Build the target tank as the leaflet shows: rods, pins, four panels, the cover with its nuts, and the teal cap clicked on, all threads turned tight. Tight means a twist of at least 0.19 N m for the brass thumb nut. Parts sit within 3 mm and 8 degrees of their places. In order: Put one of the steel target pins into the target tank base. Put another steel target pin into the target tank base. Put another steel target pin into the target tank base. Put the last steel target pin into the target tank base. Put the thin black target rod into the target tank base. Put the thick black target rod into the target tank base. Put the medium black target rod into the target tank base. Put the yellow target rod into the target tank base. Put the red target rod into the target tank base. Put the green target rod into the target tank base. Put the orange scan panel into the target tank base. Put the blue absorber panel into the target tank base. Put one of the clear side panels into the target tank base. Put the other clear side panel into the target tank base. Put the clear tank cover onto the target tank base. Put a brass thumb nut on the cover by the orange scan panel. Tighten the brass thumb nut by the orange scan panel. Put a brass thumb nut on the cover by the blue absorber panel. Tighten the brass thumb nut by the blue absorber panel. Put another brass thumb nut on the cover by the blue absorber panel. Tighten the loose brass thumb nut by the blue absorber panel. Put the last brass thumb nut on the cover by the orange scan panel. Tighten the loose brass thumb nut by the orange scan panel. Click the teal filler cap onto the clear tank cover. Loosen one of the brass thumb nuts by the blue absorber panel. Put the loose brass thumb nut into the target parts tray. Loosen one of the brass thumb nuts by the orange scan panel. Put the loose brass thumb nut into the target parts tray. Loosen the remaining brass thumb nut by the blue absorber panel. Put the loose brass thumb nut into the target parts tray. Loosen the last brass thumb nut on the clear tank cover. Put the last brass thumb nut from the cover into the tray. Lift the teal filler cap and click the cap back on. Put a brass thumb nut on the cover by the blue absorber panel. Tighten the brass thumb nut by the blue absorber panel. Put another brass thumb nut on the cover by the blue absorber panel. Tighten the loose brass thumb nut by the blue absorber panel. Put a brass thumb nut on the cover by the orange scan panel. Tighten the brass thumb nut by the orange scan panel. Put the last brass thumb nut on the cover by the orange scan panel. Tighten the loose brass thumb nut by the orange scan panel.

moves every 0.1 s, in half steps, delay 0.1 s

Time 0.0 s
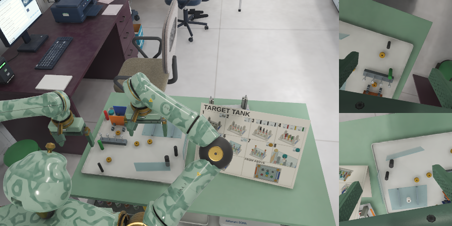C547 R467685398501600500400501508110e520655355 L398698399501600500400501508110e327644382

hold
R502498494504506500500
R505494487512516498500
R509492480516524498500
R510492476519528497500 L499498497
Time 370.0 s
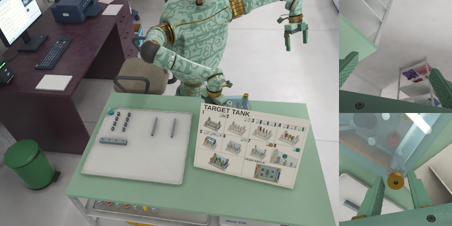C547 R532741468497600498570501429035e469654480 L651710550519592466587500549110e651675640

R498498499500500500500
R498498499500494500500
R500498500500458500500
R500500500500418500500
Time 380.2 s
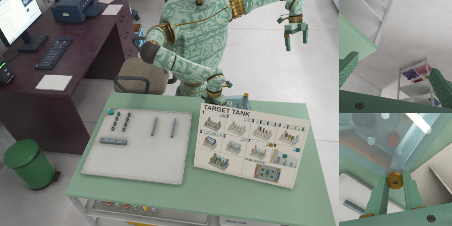C547 R532741468497600498570501429022e469655480 L651710550519592466587500549110e651675640

R501498503500498500514
hold
hold
hold
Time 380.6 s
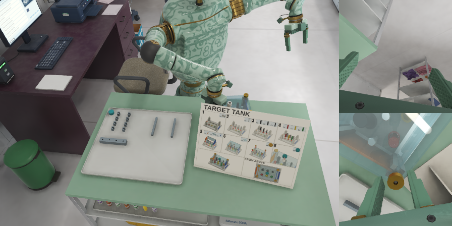C547 R532741468497600498570501429036e469655480 L651710550519592466587500549110e651675640

R498500499500492500500
R498500499500458500500
R500500500500420500500
R499500502500402500500
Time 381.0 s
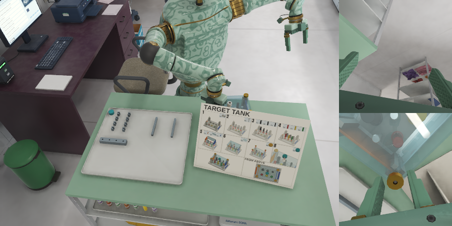C547 R532741468497600498584502446036e468656480 L651710550519592466587500549110e651675640

R500500500500400500500
R500498500500398500500
R500498500500398500500
R500500500500398500500
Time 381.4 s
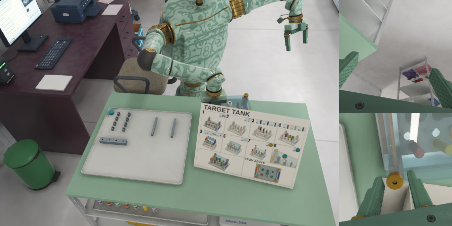C547 R532741468499600498598502519036e465662478 L651710550519592466587500549110e651675640

R500500500500400500500
R499500502500400500500
R499500502500398500500
R499500502500398500500e494520498
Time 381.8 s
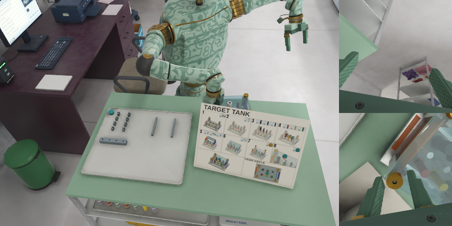C547 R532741468500600499558501581036e462669477 L651710550519592466587500549110e651675640

R500500500500398500500
R500498500500404500500
R499498502500408500500
R499500502500416500500
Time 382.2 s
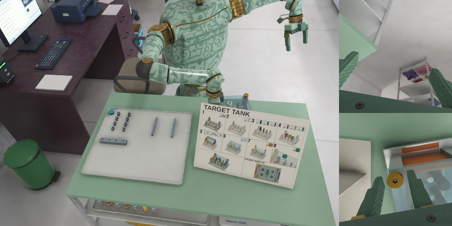C547 R532741468500600500488500599036e461673477 L651710550519592466587500549110e651675640

R499500502500430500500
R500500500500448500500
R499500502500466500500
R499500502500482500500
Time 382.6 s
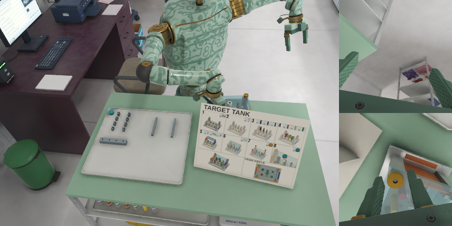C547 R532741468500600501444499583036e461677476 L651710550519592466587500549110e651675640

hold
hold
R500498500498500499464
hold
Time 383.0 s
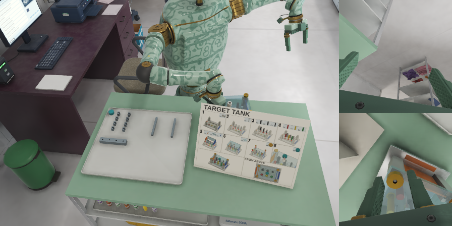C547 R532741468499600501440499580035e461678476 L651710550519592466587500549110e651675640

hold
hold
R499498502500508500500
R498498499500546500500
R496498498500586500500
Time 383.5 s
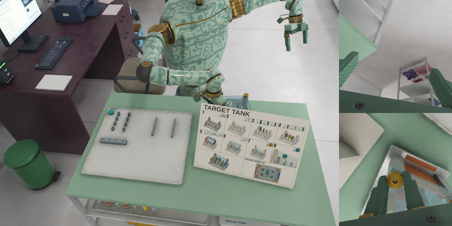C547 R532741468500600501441499581023e461678476 L651710550519592466587500549110e651675640

R496498498500606500500
R497498501500610500500
R497498501500610500500e507466503
R497498501500610500500
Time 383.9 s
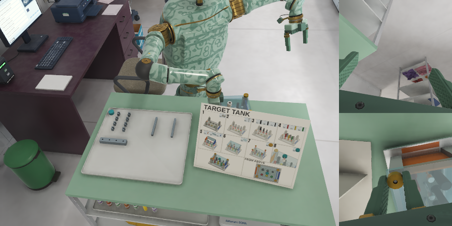C547 R532741468500600500509500600022e461673477 L651710550519592466587500549110e651675640

R499498502500610500500
R499498502502610501500
R498498504502610501500
R498498504500610500500
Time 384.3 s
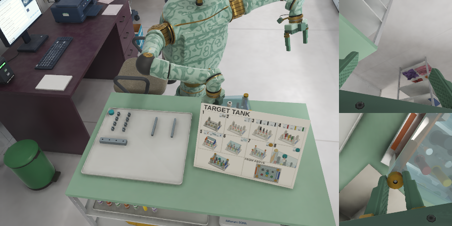C547 R532741468499600498579501561022e463667477 L651710550519592466587500549110e651675640

R498498504500608500500
R498498504500608500500
R499498502502602501500
R501498503502590501500
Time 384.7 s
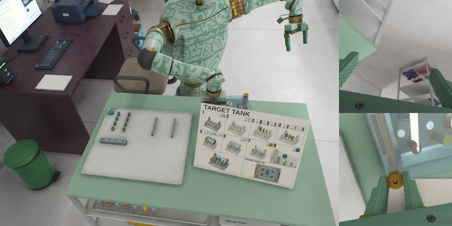C547 R532741468498600498599502483022e466660479 L651710550519592466587500549110e651675640

R501498503500576500500
R501498503500558500500
R501498503500534500500
hold
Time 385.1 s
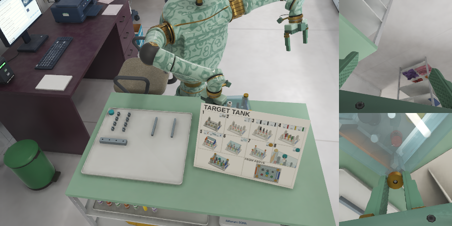C547 R532741468497600499574501433022e468656480 L651710550519592466587500549110e651675640

hold
R501498503500498500514
hold
hold
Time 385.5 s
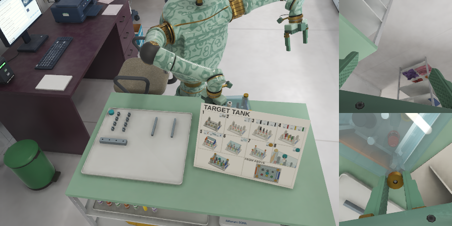C547 R532741468497600499570501429035e468656480 L651710550519592466587500549110e651675640

hold
R498500499500492500500
R500500500500458500500
R500500500500420500500
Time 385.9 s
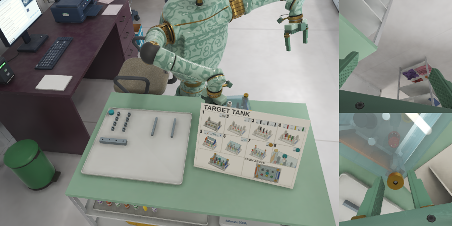C547 R532741468497600499572501431036e468656480 L651710550519592466587500549110e651675640

R499500502500402500500
R499500502500398500500
R500498500500398500500e489522495
R500498500500398500500
